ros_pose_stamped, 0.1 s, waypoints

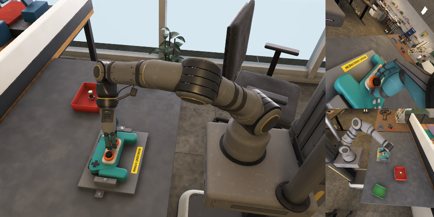R 473 61 941, 0 0 -100, -11 99 0, 29, tips 13 16 105, 20 58 106, 5 58 105. Base. Camera 263 524 1560, 8 -71 -70, -99 -13 1
pose: {position: {x: 0.4731, y: 0.0612, z: 0.9409}, orientation: {x: -0.057, y: 0.998, z: 0.001, w: 0.002}}
gripper: {position: 0.0290}
thumb: {thumb_x: 0.0128, thumb_y: 0.0160, thumb_z: 0.1045}
index: {index_x: 0.0205, index_y: 0.0576, index_z: 0.1057}
middle: {middle_x: 0.0054, middle_y: 0.0576, middle_z: 0.1055}
base: {forward: 0.0000, left: 0.0000, turn_left: 0.000}

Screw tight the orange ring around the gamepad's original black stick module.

pose: {position: {x: 0.4731, y: 0.0602, z: 0.9404}, orientation: {x: -0.051, y: 0.999, z: 0.003, w: 0.000}}
gripper: {position: 0.0111}
thumb: {thumb_x: 0.0149, thumb_y: 0.0382, thumb_z: 0.0988}
index: {index_x: 0.0191, index_y: 0.0488, index_z: 0.1029}
middle: {middle_x: 0.0049, middle_y: 0.0500, middle_z: 0.1021}
base: {forward: 0.0009, left: -0.0005, turn_left: 0.000}
